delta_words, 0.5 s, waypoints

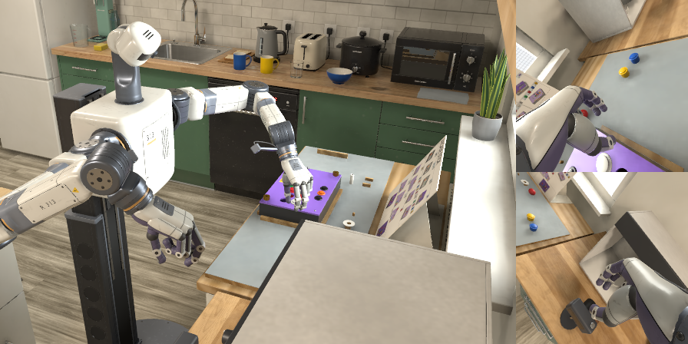R -143 580 781, 0 100 0, 100 0 5, 35, tips 15 22 124, 23 72 126, 6 72 125, -10 41 66, -21 39 60. L 131 788 1351, 4 100 -8, -45 9 89, 44, tips 15 -17 125, 24 -76 125, 7 -76 125, -10 -41 66, -22 -40 59. Camera 897, 1 45 89, 100 -2 0

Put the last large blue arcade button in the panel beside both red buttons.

R right 0 open 1t501499501i500501500m500500500r500500500l500500500 L left 33 down 27 near 198 tipaway 4 ccw 7 tipleft 2 open 1t500500499i500500500m500500500r500500500l500500499
